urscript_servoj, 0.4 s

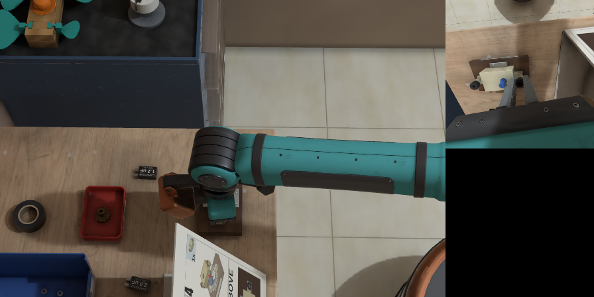R joints 11 8 91 0 80 -16, 729 -134 68, 0 0 -100, -9 100 1, 16. Camera 719 407 1363, 0 -46 -89, -100 3 -2
servoj([0.1993, 0.1464, 1.5929, 0.0049, 1.4019, -0.2855])
rq_move(218)

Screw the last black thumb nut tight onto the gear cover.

servoj([0.1980, 0.1486, 1.5926, -0.0006, 1.4011, 0.6568])
rq_move(230)
